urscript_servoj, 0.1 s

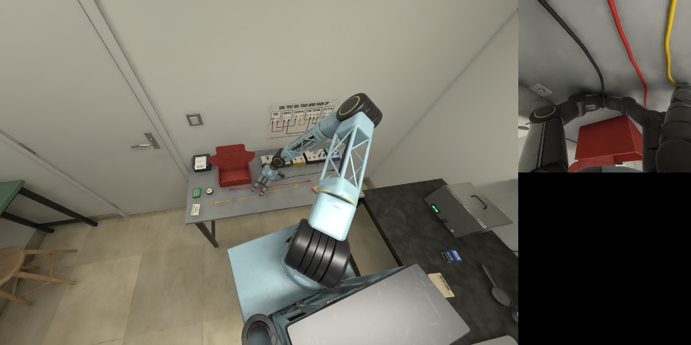R joints 48 72 37 110 105 -13 81, 652 -78 8, 19 32 -93, -76 65 7, 4, tips 0 -17 158, 30 119 162, 0 10 160, -30 114 166. Torso joints 683. Camera 9 178 1026, 56 -20 -80, -34 -94 0
servoj([0.8443, 1.2598, 0.6393, 1.9231, 1.8293, -0.2341, 1.4192])
rq_move(248)
set_thumb([0.000, -0.017, 0.158])
set_index([0.030, 0.119, 0.162])
set_middle([0.000, 0.010, 0.160])
set_ring([-0.030, 0.114, 0.166])
set_torso([0.683])

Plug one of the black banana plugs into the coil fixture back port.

servoj([0.8319, 1.2533, 0.6237, 1.9239, 1.8144, -0.2150, 1.4390])
rq_move(255)
set_thumb([0.000, -0.001, 0.149])
set_index([0.030, 0.109, 0.169])
set_middle([0.000, -0.013, 0.145])
set_ring([-0.030, 0.106, 0.171])
